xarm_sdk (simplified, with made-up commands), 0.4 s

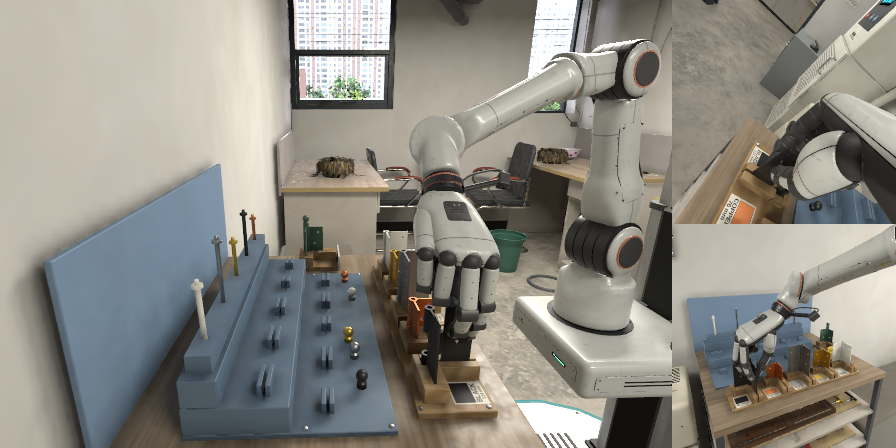R 474 290 51, 5 8 -100, 0 100 8, 0, tips 21 57 176, 34 76 177, 8 76 178, -14 60 80, -31 59 73. Base. Camera 675 801 359, -3 -96 -29, -100 4 0
arm.set_servo_cartesian([474.2, 290.1, 50.6, 175.4, 3.0, 179.7])
arm.set_gripper_position(0)
arm.move_thumb(21.3, 57.2, 176.1)
arm.move_index(33.8, 75.7, 177.4)
arm.move_middle(7.9, 75.9, 177.6)
arm.move_ring(-14.3, 60.1, 79.9)
arm.move_little(-31.1, 59.1, 72.8)
base.move(0.0, 0.0, 0.0)

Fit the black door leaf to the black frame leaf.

arm.set_servo_cartesian([483.4, 289.6, 50.6, 175.3, 3.2, 179.6])
arm.move_thumb(24.3, 79.2, 168.0)
arm.move_index(31.4, 66.8, 174.0)
arm.move_middle(7.8, 65.5, 172.5)
arm.move_ring(-14.8, 60.8, 79.3)
arm.move_little(-30.2, 59.1, 73.2)
